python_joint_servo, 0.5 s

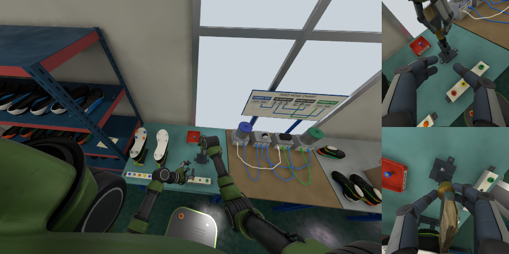R joints -29 14 80 6 -55 171, 549 53 176, 0 0 -100, -80 -60 0, 25, tips 0 -21 145, 12 21 147, -12 21 146. L joints 0 -31 117 49 -72 19, 393 104 211, 77 -27 -57, -52 -79 -32, 29, tips 0 24 146, 12 -22 146, -12 -22 146. Torso joints 824. Base. Camera 105 21 1023, 59 17 -79, 27 -96 0
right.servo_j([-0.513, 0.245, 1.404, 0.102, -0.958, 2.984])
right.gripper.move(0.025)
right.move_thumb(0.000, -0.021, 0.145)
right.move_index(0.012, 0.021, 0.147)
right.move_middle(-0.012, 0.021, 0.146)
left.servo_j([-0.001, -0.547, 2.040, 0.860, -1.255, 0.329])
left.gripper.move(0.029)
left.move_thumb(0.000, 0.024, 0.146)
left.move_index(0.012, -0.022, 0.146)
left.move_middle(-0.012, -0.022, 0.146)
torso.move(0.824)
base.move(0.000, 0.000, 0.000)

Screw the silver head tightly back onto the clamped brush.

right.servo_j([-0.488, 0.252, 1.397, 0.257, -0.993, 2.735])
right.gripper.move(0.033)
right.move_thumb(0.000, -0.026, 0.145)
right.move_index(0.012, 0.025, 0.147)
right.move_middle(-0.012, 0.026, 0.146)
left.move_thumb(0.000, 0.024, 0.145)
left.move_index(0.012, -0.023, 0.146)
